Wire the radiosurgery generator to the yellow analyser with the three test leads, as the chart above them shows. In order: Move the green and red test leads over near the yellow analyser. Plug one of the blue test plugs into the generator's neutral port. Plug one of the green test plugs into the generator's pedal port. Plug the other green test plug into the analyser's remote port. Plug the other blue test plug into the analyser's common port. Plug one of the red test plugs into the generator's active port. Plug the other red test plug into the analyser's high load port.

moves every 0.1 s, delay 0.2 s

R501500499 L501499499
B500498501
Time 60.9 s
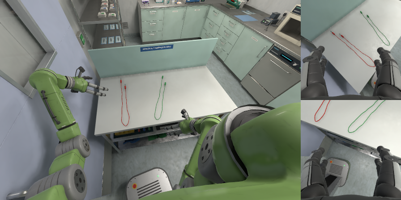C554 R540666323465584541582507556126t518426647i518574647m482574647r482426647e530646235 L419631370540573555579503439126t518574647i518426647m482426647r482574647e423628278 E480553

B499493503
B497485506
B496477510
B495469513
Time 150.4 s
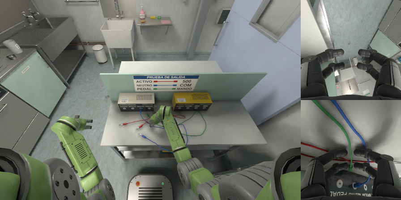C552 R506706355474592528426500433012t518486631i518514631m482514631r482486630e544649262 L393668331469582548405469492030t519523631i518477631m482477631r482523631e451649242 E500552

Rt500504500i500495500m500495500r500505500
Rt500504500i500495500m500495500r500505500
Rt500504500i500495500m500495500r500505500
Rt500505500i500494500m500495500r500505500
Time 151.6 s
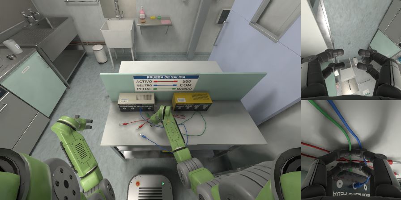C552 R506706355474592528426500433000t518493631i518505631m482505631r482495631e544649263 L393668331469582548405469492030t519523631i518477631m482477631r482523631e451649242 E500552

Ri500479484m500478483
Rt500515489i500478483m500478482r500522482
R501498498i500477482m500477481r500523481
R506493495501498501500t500516488m500476481r500524481
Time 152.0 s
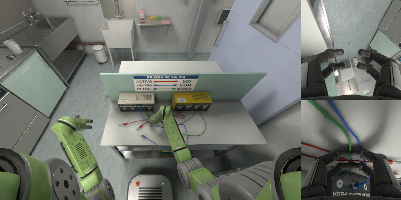C552 R506706355474592528426500433000t518494631i518505631m482505631r482495631e543649263 L393668331469582548405469492030t519523631i518477631m482477631r482523631e451649243 E500552

R512488493502495502500i500476481m500475480
R516486491502493502500t500516487i500475480m500475479r500525480
R517487491502492502500t500517487r500525479
R516491493501491500500t500517486i500474479m500474478r500526478
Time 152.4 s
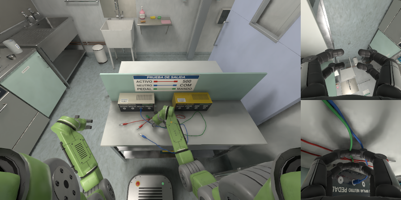C552 R509702353471591529429500429000t518494631i518505631m482505631r482495631e545649260 L393668331469582548405469492030t519523631i518477631m482477631r482523631e451649242 E500552

R516496496499491498500t500518486i500474478m500473477
R515500499498491497500t500519485i500472476m500472475r500528475
R514501499498490497500t500519484i500472475m500471474r500529474
R514501499498490497500i500471474m500471473
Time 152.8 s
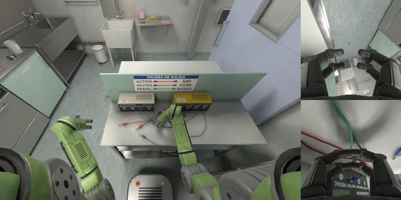C552 R516699350468591525439501421000t518494631i518505630m482505631r482495631e547650258 L393668331469582548405469492030t519523631i518477631m482477631r482523631e451649243 E500552

R515501498498491497500t500520483m500470472r500530472
R515500498498491497500i500470473
R514500498498490497500t501521482i500470472m500469470r500530471
R514501498499490497500i500469471r500531470
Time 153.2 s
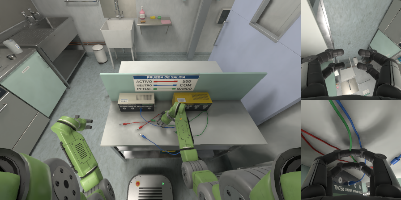C552 R522700350469593518451501413000t518494630i518505630m482505631r482495631e547649261 L393668331469582548405469492030t519523631i518477631m482477631r482523631e451649242 E500552

R514502499499491497500t500521481m500468469
R514503499498492497500t499521482i500469470m500468468r500532469
R514504499498492497500t499522481i500468469r500532468
R513506499499493497500i500468469m500467467r500533467
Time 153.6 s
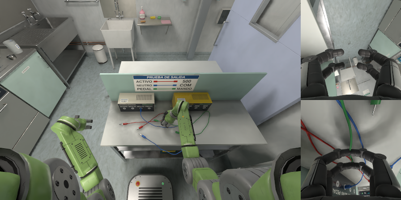C552 R528701349471595512464500407000t519495630i518504630m482505631r482495631e548648265 L393668331469582548405469492030t519523631i518477631m482477631r482523631e451649243 E500552

R512506499500495497500
R507503499500497498500t500514487i500477479m500476477r500524478
Rt500498497i500498494m500497493r500503493
R500500499t499486500i500515500m500514499r500486499
